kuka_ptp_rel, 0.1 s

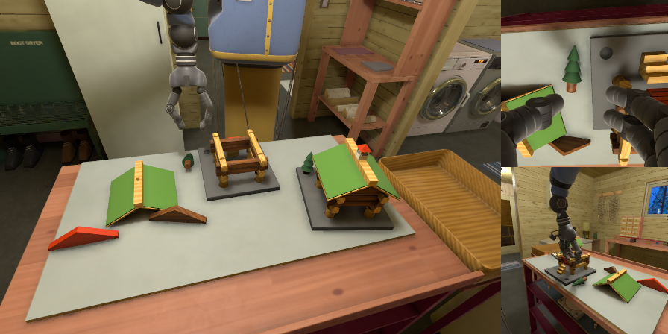R joints 104 46 -116 140 -69 -22 81, 563 -196 165, 28 6 -96, -16 99 1, 48, tips 0 -36 177, 15 34 178, -15 35 179. Torso joints 817. Base. Camera 1296 -7 617, -76 1 -65, -2 100 5

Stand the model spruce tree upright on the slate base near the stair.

PTP_REL {A1 -1.64, A2 0.91, A3 -0.58, A4 -0.17, A5 0.84, A6 -2.77, A7 -0.89}
GRIP(47.8)
